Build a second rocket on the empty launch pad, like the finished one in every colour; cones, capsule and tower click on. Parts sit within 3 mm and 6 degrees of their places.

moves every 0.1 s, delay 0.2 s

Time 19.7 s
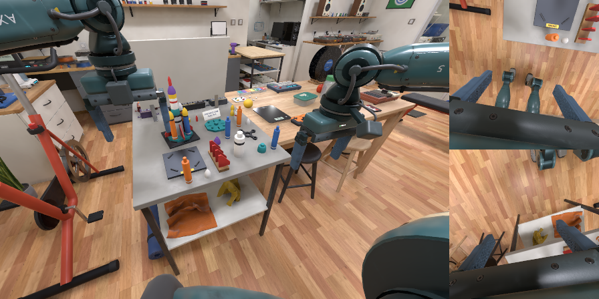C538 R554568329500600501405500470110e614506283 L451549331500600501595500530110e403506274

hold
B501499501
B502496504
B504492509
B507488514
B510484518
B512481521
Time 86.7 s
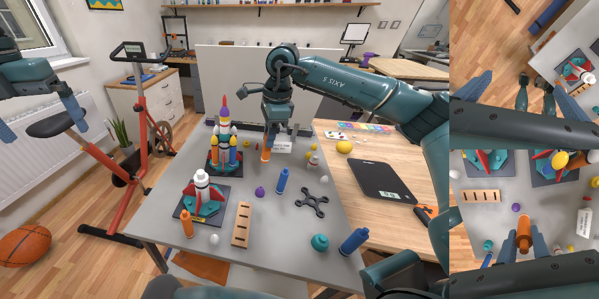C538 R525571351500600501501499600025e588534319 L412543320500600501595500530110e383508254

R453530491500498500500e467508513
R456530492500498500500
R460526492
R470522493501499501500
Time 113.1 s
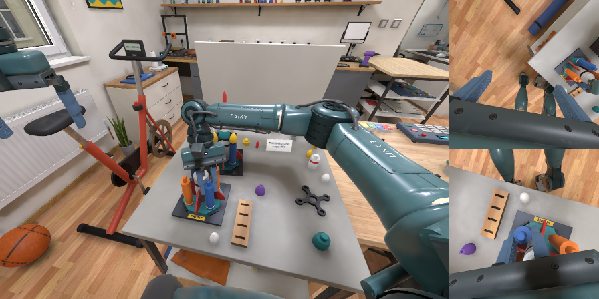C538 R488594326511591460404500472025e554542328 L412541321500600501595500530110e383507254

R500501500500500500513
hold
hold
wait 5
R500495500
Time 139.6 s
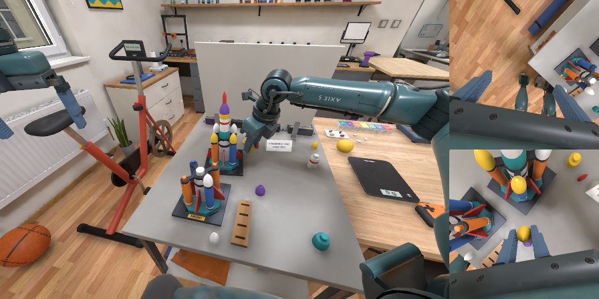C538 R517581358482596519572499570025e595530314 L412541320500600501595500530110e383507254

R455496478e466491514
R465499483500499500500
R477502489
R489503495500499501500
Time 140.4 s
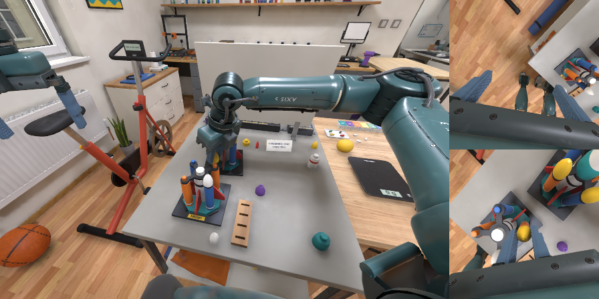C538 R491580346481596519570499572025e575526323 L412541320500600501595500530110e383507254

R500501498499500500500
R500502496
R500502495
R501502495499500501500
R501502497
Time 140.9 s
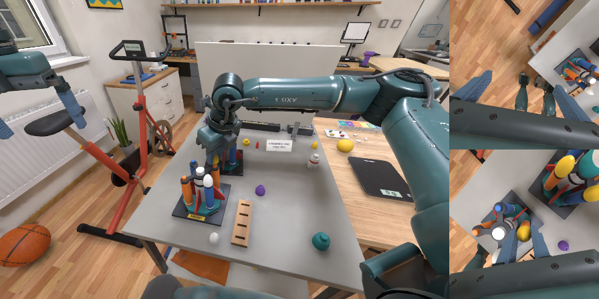C538 R491580345481597518570500572025e575527323 L412541320500600501595500530110e383507254

R500502499
R500503499
R500505500
R500506500
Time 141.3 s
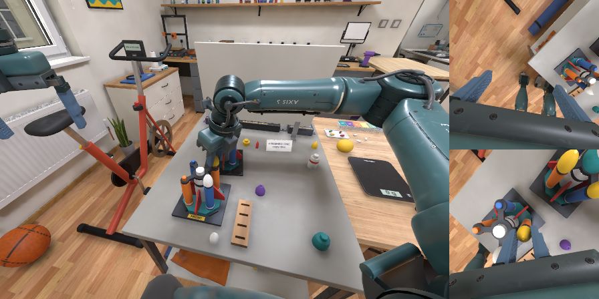C538 R491581344480597517570501572025e576527323 L412541320500600501595500530110e383507254

R500506500
R500505500
R500505500
R500506500
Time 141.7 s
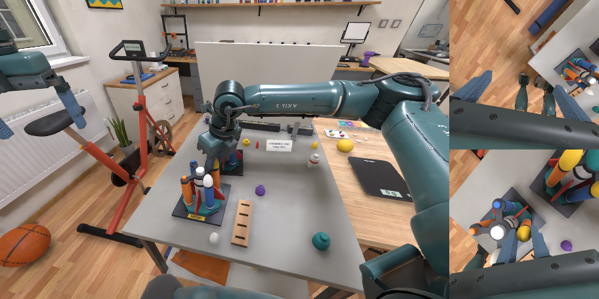C538 R491584344481597517570501572025e576529323 L412541320500600501595500530110e383507254

R500508500
R500510500
R501513500
R500500500
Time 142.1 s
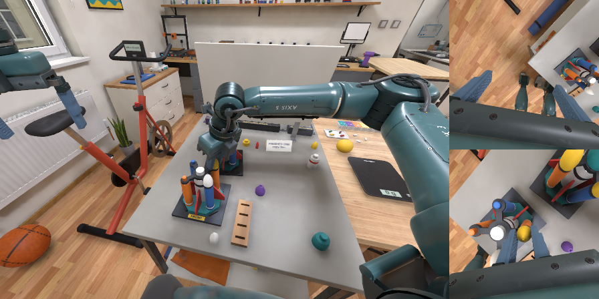C538 R491584344480596518570501571025e576529324 L412541321500600501595500530110e383507255

R501500500499500499500
hold
hold
R500500500
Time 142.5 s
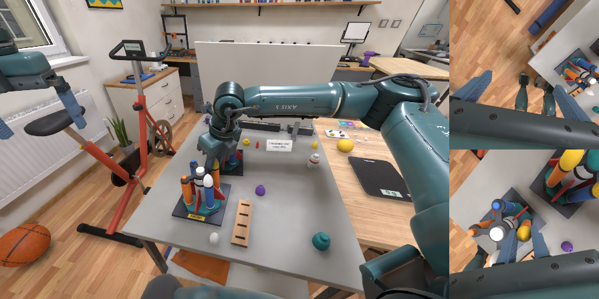C538 R491584344480596518570501572025e576529323 L412541320500600501595500530110e383507254

hold
R500500499500500500514
hold
hold
hold
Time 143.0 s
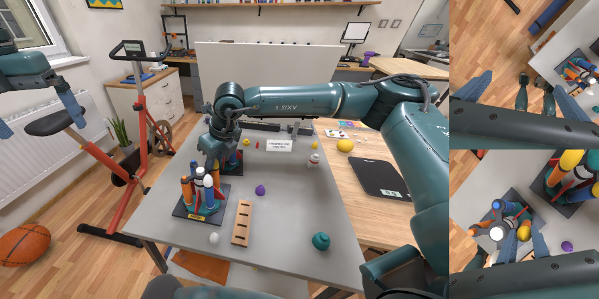C538 R491584344480596518570501571029e576529323 L412541320500600501595500530110e383507254

R500494500
R500481500
R501469493500498499500
R501460480500494499500
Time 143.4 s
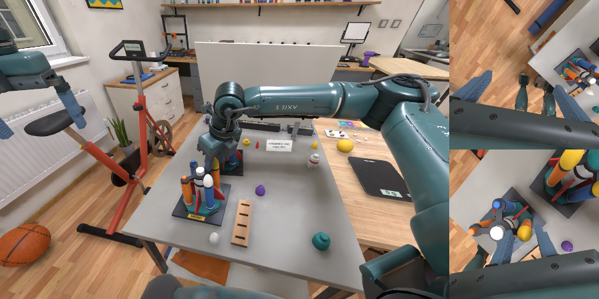C538 R491583344480596518570501571039e576529323 L412541320500600501595500530110e383507254

R500463466500491500500
R500478452500489500500
R501501446500488500508e503493497
R501524450500488500500
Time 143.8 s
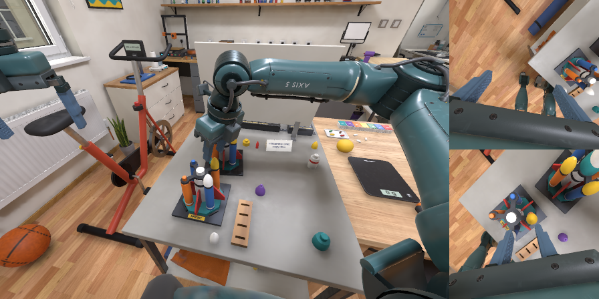C538 R491567333479596516562501578039e577521321 L412541321500600501595500530110e383507254

R500541457499487500500
R500551465499487500500
R500554473500488500500
R500554481500490500500
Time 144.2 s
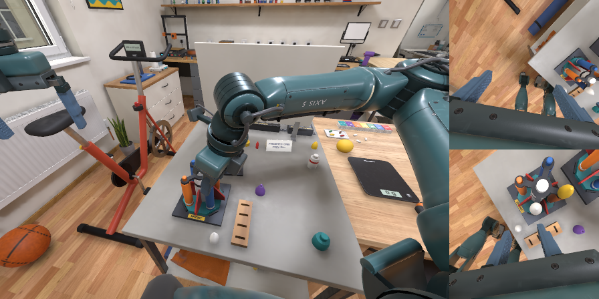C538 R491576314477596513548500588047e577524322 L412541321500600501595500530110e383507254

R499549488499493500500e494525504
R500538495499496500500
R500524499
R500510499
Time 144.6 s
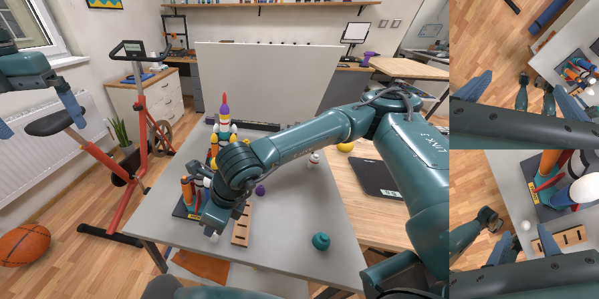C538 R491602304475597508534500594047e574537324 L412541320500600501595500530110e383507254

hold
hold
hold
R501506502
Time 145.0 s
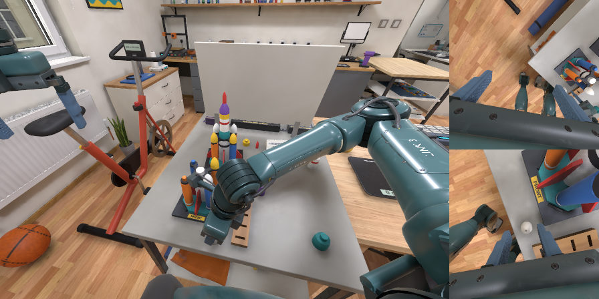C538 R491606304475597508534501594047e574539325 L412541320500600501595500530110e383507254

R501514503501501501500
R501520502
R500521500
R499518500
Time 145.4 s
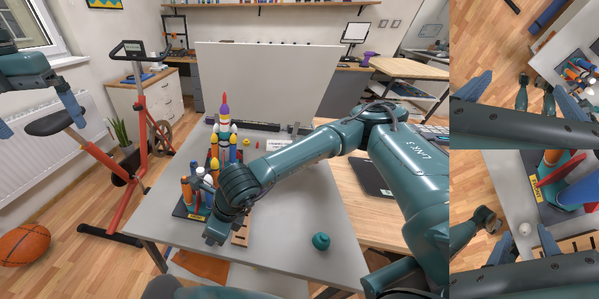C538 R491610305475596509534500594047e574541324 L412541320500600501595500530110e383507254

R500514500
R500508500
hold
hold
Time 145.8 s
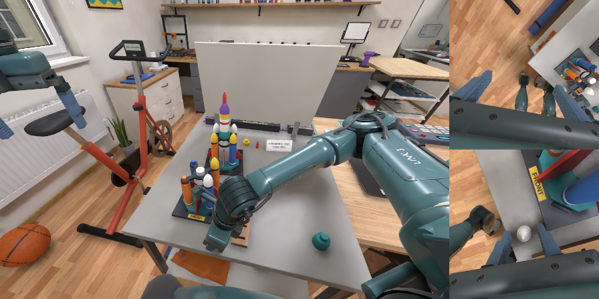C538 R491617305475596509534500594047e573547324 L412541320500600501595500530110e383507254

R501499500500500500460
R501500500500500500460
R500500500500500500460
R500500500500500500467
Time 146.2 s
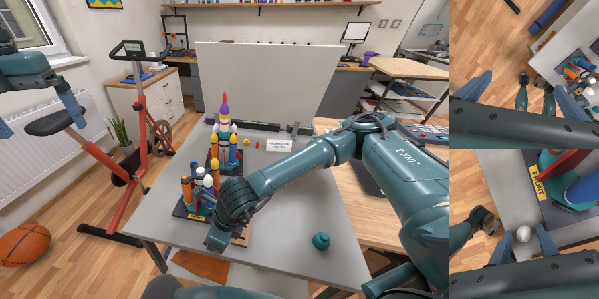C538 R491617305475596509534500594033e574547324 L412541320500600501595500530110e383507254

hold
hold
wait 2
R500489500e500490501
R500476500
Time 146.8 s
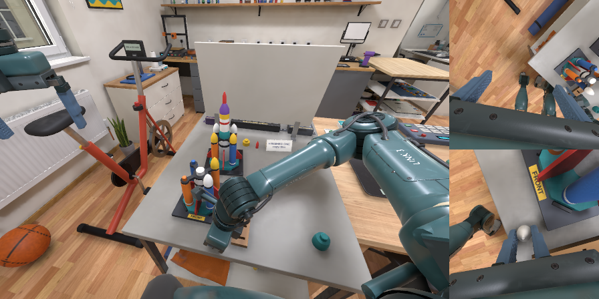C538 R491617305475596509534500594025e574547324 L412541320500600501595500530110e383507254

R499463501
R496454501500499499500
R488451502500498499500
R478453504499497500500e480471502
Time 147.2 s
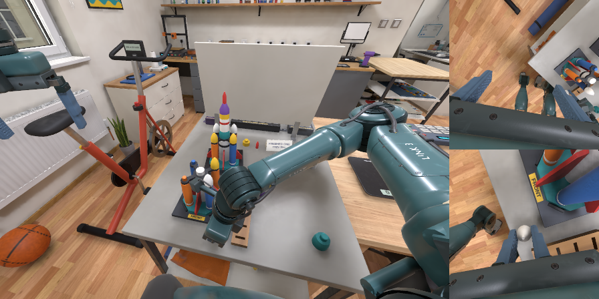C538 R491605305474596510534500594025e574537324 L412541321500600501595500530110e383507254

R466462508499496500500
R458472513500496500500
R463477526500497500500
R475478538500497500500
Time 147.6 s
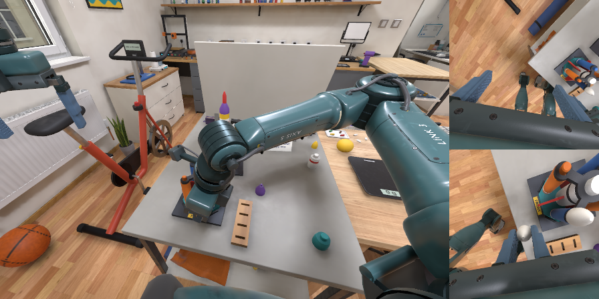C538 R479586308474596507529501596025e562527326 L412540320500600501595500530110e383507254

R489481545500497500500
R499486544501497500500
R502499530
R501511516
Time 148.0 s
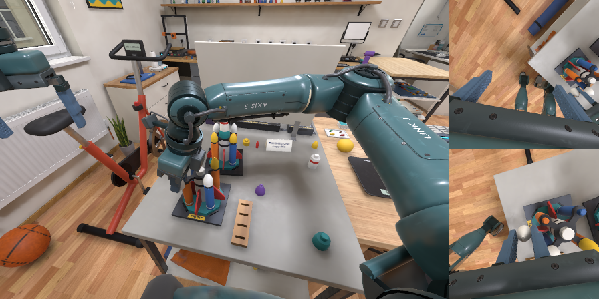C538 R470577324475597506525501597025e559526326 L412540320500600501595500530110e383507254

R500510506500500501500
hold
hold
R500500500
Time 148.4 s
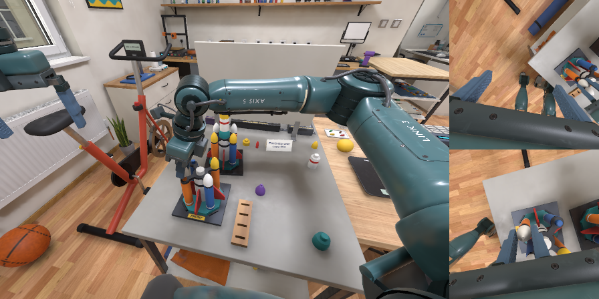C538 R471579331474596506524500597025e560528327 L412541320500600501595500530110e383507254

R500501500
R500502499
R500503498
R500503499
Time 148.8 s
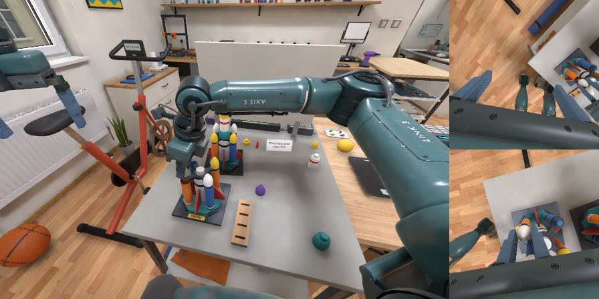C538 R471579331474596506524501597025e560528327 L412541320500600501595500530110e383507254

R500504500501500500500
R500505500
R500505500
R500505500
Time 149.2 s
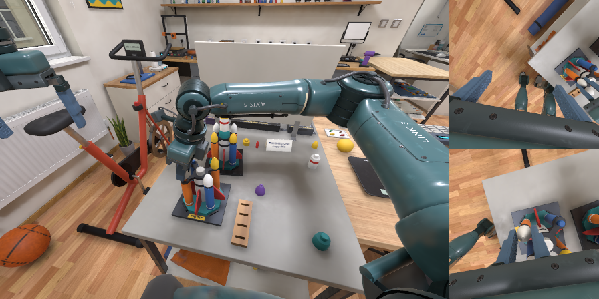C538 R471581330474596507524500597025e560529327 L412541320500600501595500530110e383507254

R500506500
R500506499
R500505499
R500506500
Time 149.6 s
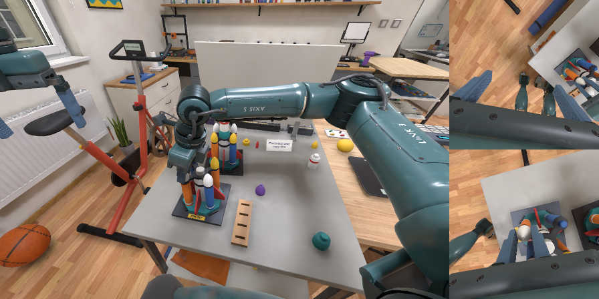C538 R471583330474596507524500597025e560530327 L412541320500600501595500530110e383507254

R500508500
R501510500
R501513500
R500500500
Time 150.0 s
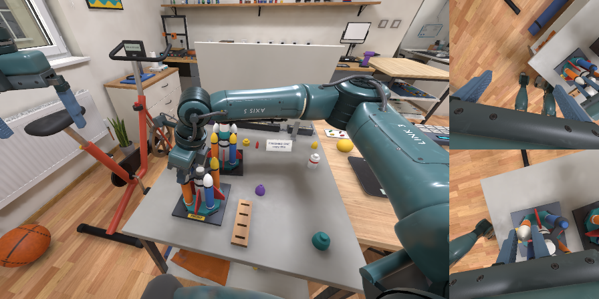C538 R470584331473596507524499597025e560530327 L412541321500600501595500530110e383507254

hold
hold
hold
hold
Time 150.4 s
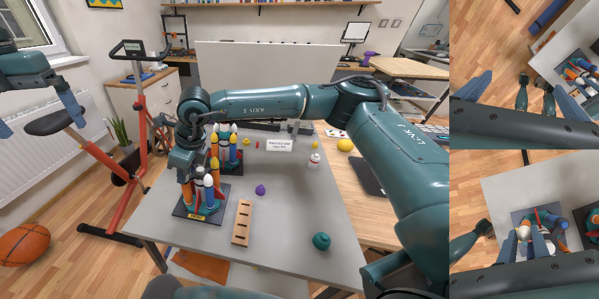C538 R471584330474596507524500597025e560530327 L412541320500600501595500530110e383507254

hold
R501500500500500500513
hold
hold
hold
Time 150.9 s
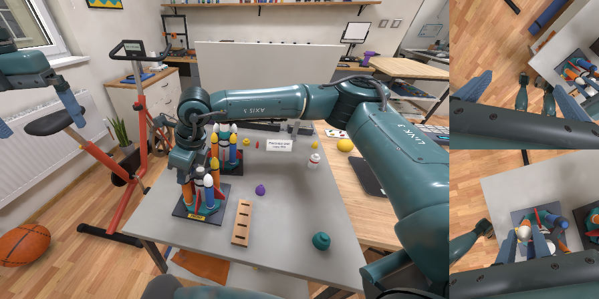C538 R471584330474596507524499597032e560530327 L412540320500600501595500530110e383507254

R500492500
R500480500
R504466503500501500500
R510454506500503501500
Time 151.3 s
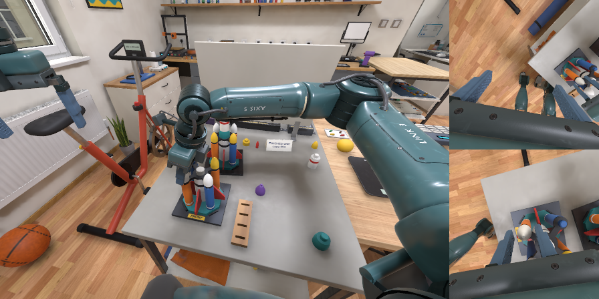C538 R471580330474596507524500597038e560528327 L412541320500600501595500530110e383507254

R522459513500506502500
R537479523500509503500
R548499529501512503500
R551512531501513503500
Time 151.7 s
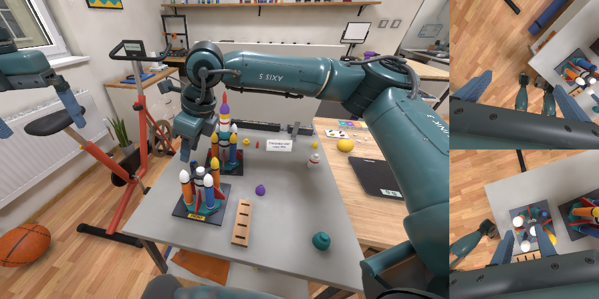C538 R478564335472596509530500595038e565523325 L412541321500600501595500530110e383507254

R550518530501512503500e546512483
R550519531501512503500
R550518531502513503500
R550519530502513503500
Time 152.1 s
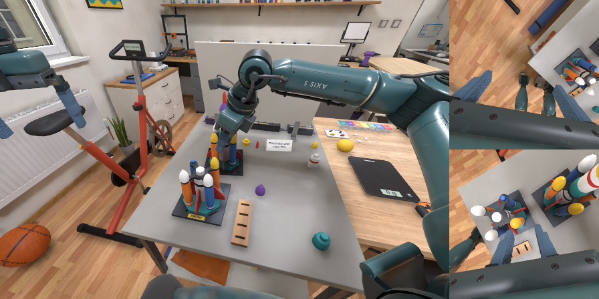C538 R503571350469594517550501587038e590529317 L412541320500600501595500530110e383507254

R550519530502512503500
R551518531502512503500
R551518531502513503508
R550519531503513503500
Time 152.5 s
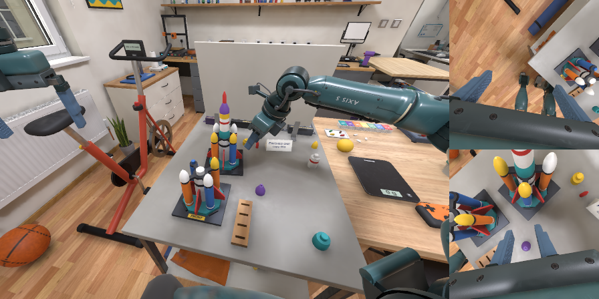C538 R523578362469592524564501577038e602534310 L412540320500600501595500530110e383507254

R551519531503512502500e515505483
R551518531503512502500e512502486
R551518531503513502500
R552519531503513502500
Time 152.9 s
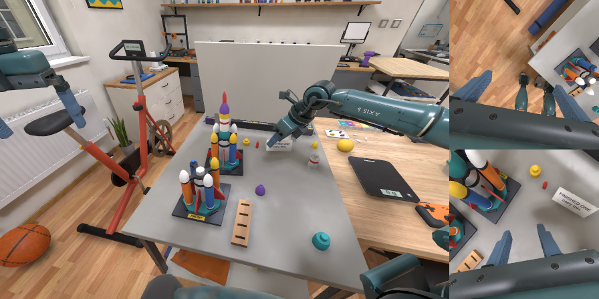C538 R546586376471589534577501564046e610538301 L412541320500600501595500530110e383507254

R551518531503513502500
R551518531504513502500
R551519531504512501500
R552519531504512501500
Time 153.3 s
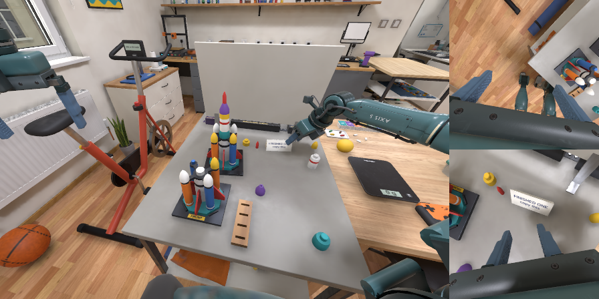C538 R572596391476586544589502545046e613541298 L412541320500600501595500530110e383507254

R550517531504513501500
R548516530503512501500
R541515525503510501500
R530511519503508501500
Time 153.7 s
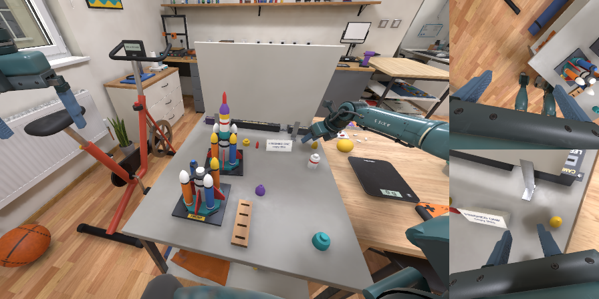C538 R595604404483584552596502528046e609545302 L412541320500600501595500530110e383507254

R517506512502505500500
R506502506
hold
R499500500
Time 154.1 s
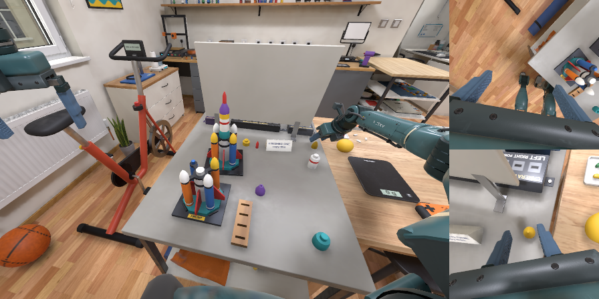C538 R604607409487582555598501521046e606547305 L412541320500600501595500530110e383507254

hold
R501505501
R502515502501501500500
R502521502
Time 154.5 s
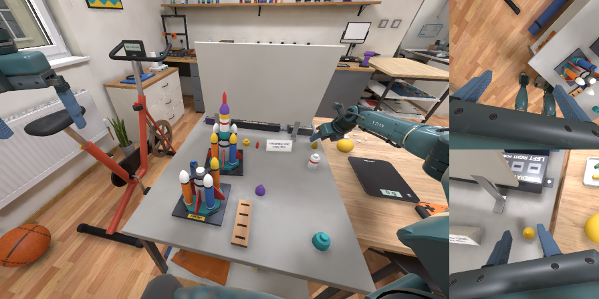C538 R604607410487582556598501520046e605547306 L412541320500600501595500530110e383507254

R501522501
R500516501
R500507500
R500501500
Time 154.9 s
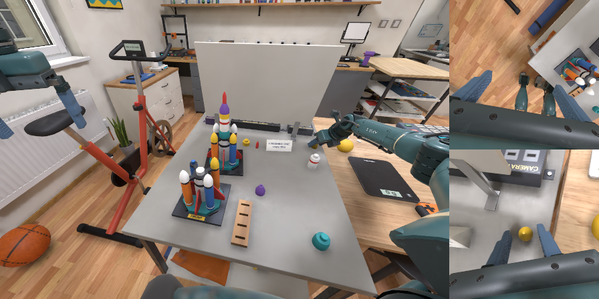C538 R605616410488582556598501520046e603551307 L412541320500600501595500530110e383507254

hold
R500500500500500500460
R500500500500500500460
R500500500500500499460
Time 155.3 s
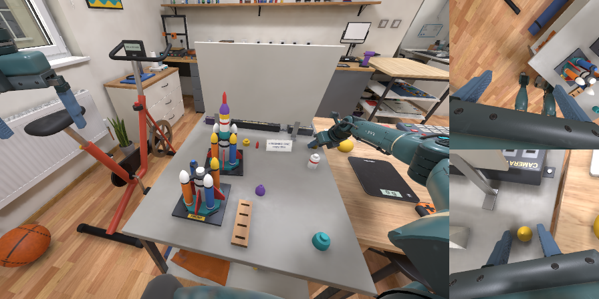C538 R605617410488582556598501520046e602552308 L412541320500600501595500530110e383507254

R500500500500500500463
hold
R500500500500500500500
hold
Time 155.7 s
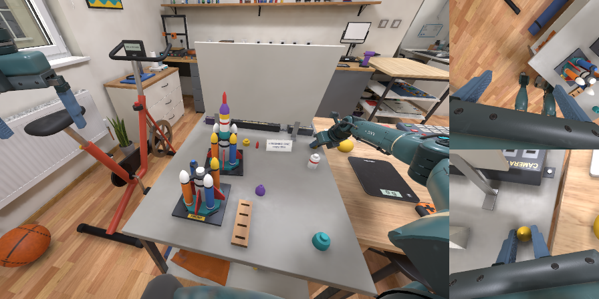C538 R605617410488582556598501520025e602552308 L412541320500600501595500530110e383507254

hold
R497489498
R491477495e513482491
R478472488
R463473481500499500500
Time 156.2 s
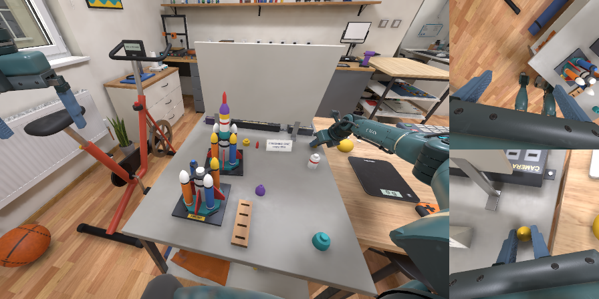C538 R603612409488581557598500520024e605548306 L412541320500600501595500530110e383507254

R455474478
R452474477499499500500
R451475476499498500500
R451475476
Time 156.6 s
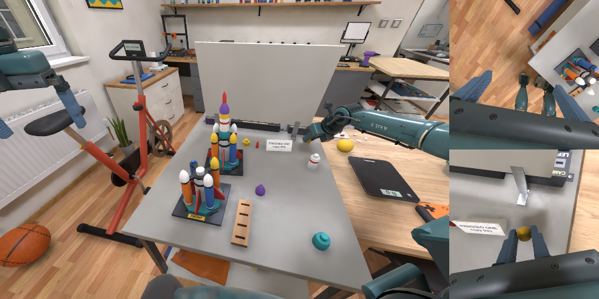C538 R587601402488581557598500521024e611542300 L412541320500600501595500530110e383507254

R452474477
R451474477500499500500
R450476477500498500500
R450478476e491492510
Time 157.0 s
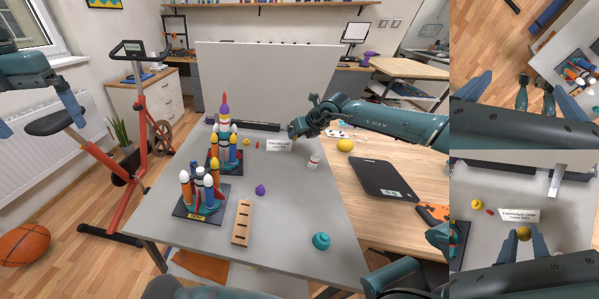C538 R566590391487582556598500522024e613539297 L412541320500600501595500530110e383507254

R449481476e488492514
R448484475500499500500e484492517
R448488475
R448490475499498500500
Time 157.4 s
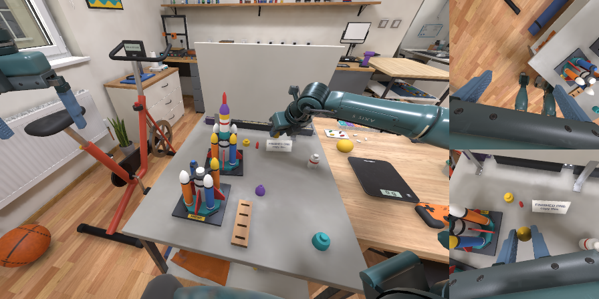C538 R543581381486581556597500524024e610537302 L412541321500600501595500530110e383507254

R447493475
R446496474500499500500
R447499474500499500500e463492524
R447500475500499500500
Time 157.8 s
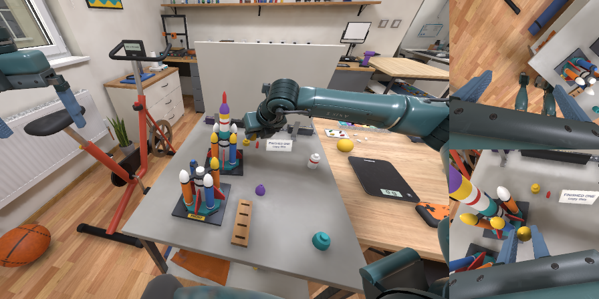C538 R517576368485582556597500526024e596533314 L412540320500600501595500530110e383507254

R447500475500498500500
R447501474
R449501476
R453501478500499500500e453495511
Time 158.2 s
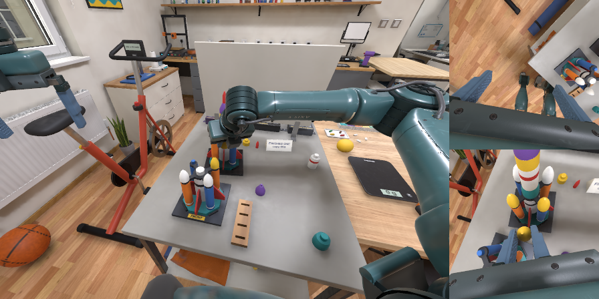C538 R496576358484582555596500528024e582531321 L412541320500600501595500530110e383507254

R464502482
R477503488
R489504495500499501500
hold
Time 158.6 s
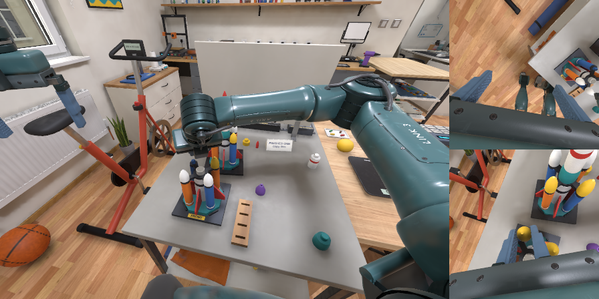C538 R478577349484582555596500528024e562530327 L412540320500600501595500530110e384507254

R500500500
hold
hold
R499502499
R498504498
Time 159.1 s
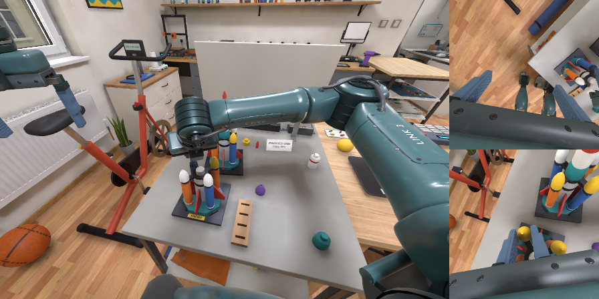C538 R476578348483582555596501529024e559530327 L412540320500600501595500530110e383507254

R498505498
R499504499
R499505500
R500506500
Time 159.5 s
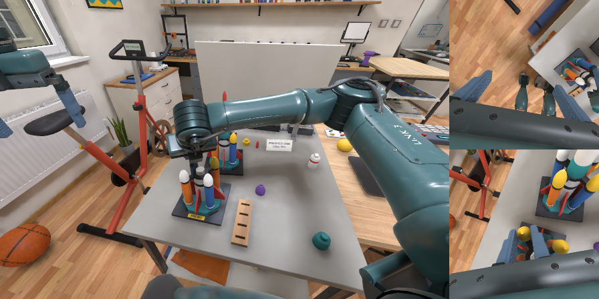C538 R475579348483582555596501529024e559531327 L412540320500600501595500530110e383507254

R500506500
R500505500
R500505500
R500505500
